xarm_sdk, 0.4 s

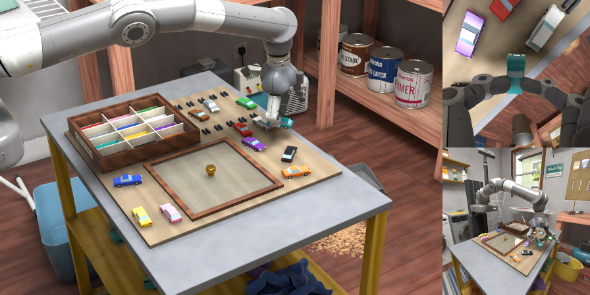R 849 -80 73, 9 6 -99, 79 61 11, 12, tips 0 -20 158, 30 114 166, 0 16 160, -30 110 169. Base. Camera -33 -1313 914, 42 74 -52, 86 -51 -4
arm.set_servo_cartesian([848.6, -79.8, 73.0, 173.9, 0.2, 127.6])
arm.set_gripper_position(68)
arm.move_thumb(0.0, -19.9, 158.0)
arm.move_index(30.3, 113.8, 166.2)
arm.move_middle(0.0, 15.7, 160.4)
arm.move_ring(-30.3, 109.7, 168.6)
base.move(0.0, 0.0, 0.0)

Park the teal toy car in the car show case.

arm.set_servo_cartesian([800.7, -57.8, 107.0, 174.2, 0.1, 133.6])
arm.set_gripper_position(0)
arm.move_thumb(0.0, -17.4, 156.8)
arm.move_index(30.3, 113.0, 166.0)
arm.move_middle(0.0, 12.0, 158.2)
arm.move_ring(-30.3, 107.7, 169.7)
base.move(0.2, 0.0, 0.0)
